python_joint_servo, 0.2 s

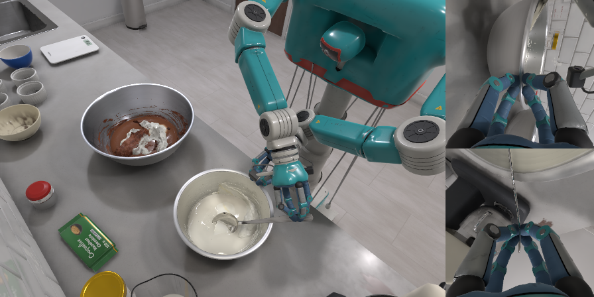R joints 87 3 -95 52 95 -20 -87, 545 199 1039, 33 69 -65, -90 43 0, 1, tips 0 -7 122, 6 0 122, 0 7 122, -7 0 122. L joints 70 21 -102 99 -1 -90 -17, 513 55 995, 93 1 -37, 25 71 66, 6, tips 0 13 122, 7 0 123, 0 -7 123, -13 0 121. Torso joints 591. Camera 901 286 1614, -48 -45 -75, -72 69 4
right.servo_j([1.518, 0.047, -1.658, 0.914, 1.655, -0.342, -1.518])
right.gripper.move(0.001)
right.move_thumb(0.000, -0.007, 0.122)
right.move_index(0.006, 0.000, 0.122)
right.move_middle(0.000, 0.007, 0.122)
right.move_ring(-0.007, 0.000, 0.122)
left.servo_j([1.220, 0.374, -1.772, 1.736, -0.021, -1.563, -0.300])
left.gripper.move(0.006)
left.move_thumb(0.000, 0.013, 0.122)
left.move_index(0.007, 0.000, 0.123)
left.move_middle(0.000, -0.007, 0.123)
left.move_ring(-0.013, 0.000, 0.121)
torso.move(0.591)

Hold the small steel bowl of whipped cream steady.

right.servo_j([1.517, 0.046, -1.657, 0.913, 1.657, -0.342, -1.519])
right.gripper.move(0.003)
right.move_thumb(0.000, -0.009, 0.122)
right.move_index(0.008, 0.000, 0.122)
right.move_middle(0.000, 0.009, 0.122)
right.move_ring(-0.009, 0.000, 0.122)
left.servo_j([1.222, 0.375, -1.771, 1.738, -0.017, -1.563, -0.303])
left.gripper.move(0.000)
left.move_thumb(0.001, 0.009, 0.120)
left.move_index(-0.011, -0.005, 0.111)
left.move_middle(0.005, 0.010, 0.112)
left.move_ring(-0.005, -0.006, 0.117)
